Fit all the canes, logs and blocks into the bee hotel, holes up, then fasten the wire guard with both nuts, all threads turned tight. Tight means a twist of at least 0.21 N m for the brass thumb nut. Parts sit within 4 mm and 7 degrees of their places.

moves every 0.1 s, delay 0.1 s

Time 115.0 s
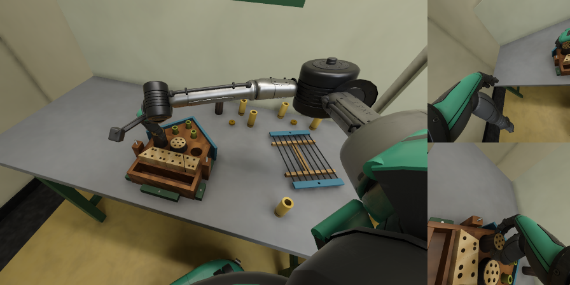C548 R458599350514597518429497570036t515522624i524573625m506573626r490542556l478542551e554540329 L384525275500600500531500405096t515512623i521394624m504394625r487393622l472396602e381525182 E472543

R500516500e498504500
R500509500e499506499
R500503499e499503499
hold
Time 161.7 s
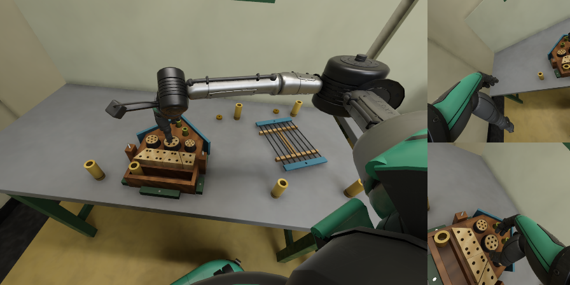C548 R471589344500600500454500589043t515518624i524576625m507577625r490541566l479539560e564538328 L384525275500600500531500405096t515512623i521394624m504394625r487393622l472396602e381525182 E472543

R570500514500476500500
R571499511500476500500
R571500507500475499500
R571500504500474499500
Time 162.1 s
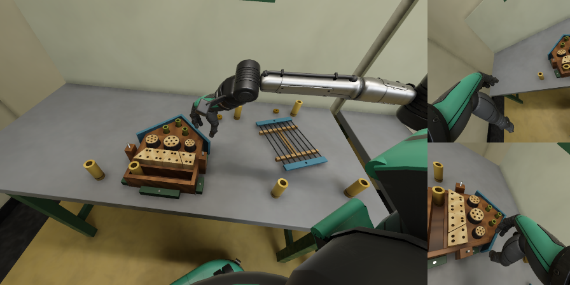C548 R500589349500600500427499568043t515518624i524576625m507576625r490541566l479539560e597534312 L384525275500600500531500405096t515512623i521394624m504394625r487393622l472396602e381525182 E472543

R571500499500474499500
R571499496500475499500
R571500491500475499500
R570500487499474499500e518499456
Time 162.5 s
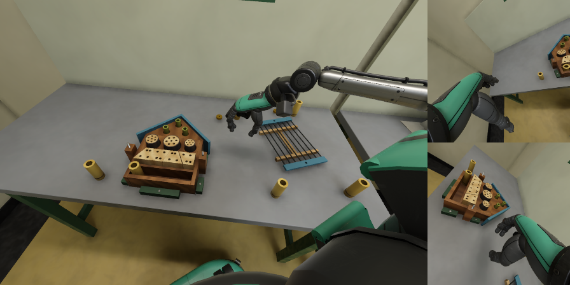C548 R528589348500600501408500539043t515518624i524576625m507576625r490541566l479539560e614530289 L384525275500600500531500405096t515512623i521394624m504394625r487393622l472396602e381525182 E472543

R569500483499474499500
R567500480499474500500
R567501475499475499500
R566501473499476499500
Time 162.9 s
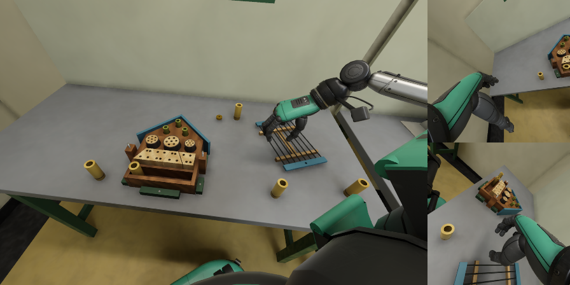C547 R556589341499600502400499504043t515518624i524576625m507576625r490541566l479539560e620530272 L384525275500600500531500405096t515512623i521394624m504394625r487393622l472396602e381525182 E472543

R566501471498477499500
R565501470498477499500
R565501469498478498500e501501478
R565501469499479498500
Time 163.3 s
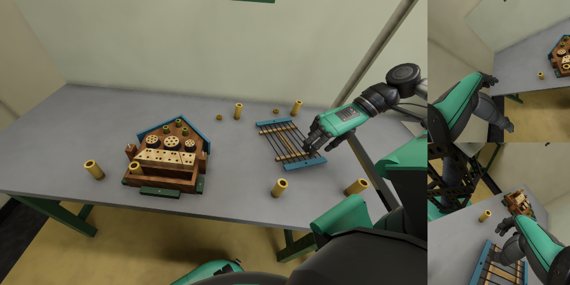C547 R582589329499600502404499473043t515518624i524576625m507576625r490541566l479539560e622530260 L384525275500600500531500405096t515512623i521394624m504394625r487393622l472396602e381525182 E472543

R564502470498481498500
R561504471498483498500
R550512476498486498500
R538518482498489499500
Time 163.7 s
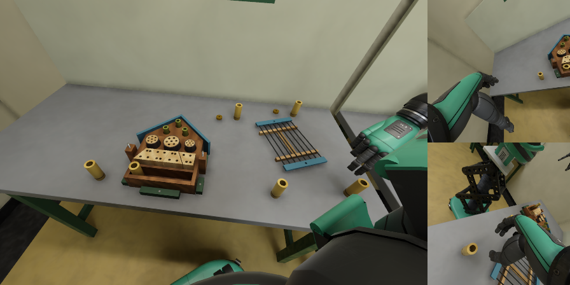C547 R607590318499600502413500450043t515518624i524576625m507576625r490541566l479539560e621529253 L384525275500600500531500405096t515512623i521394624m504394625r487393622l472396602e381525182 E472543

R522518491
R509513497
R502508499
R500504499
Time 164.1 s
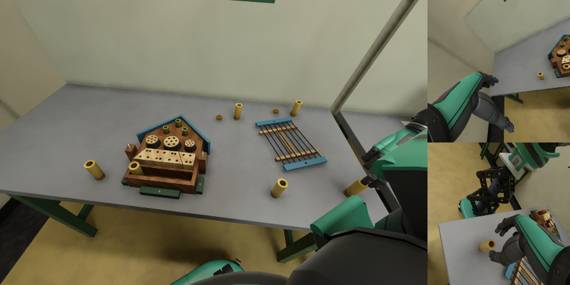C547 R614597314499600500417500444043t515518624i524576625m507576625r490541566l479539560e621529252 L384525275500600500531500405096t515512623i521394624m504394625r487393622l472396602e381525182 E472543

hold
hold
hold
R499506501t500502500i500499500m500499500
R499512502t500507499i500497499m500497499r500500498l500500499
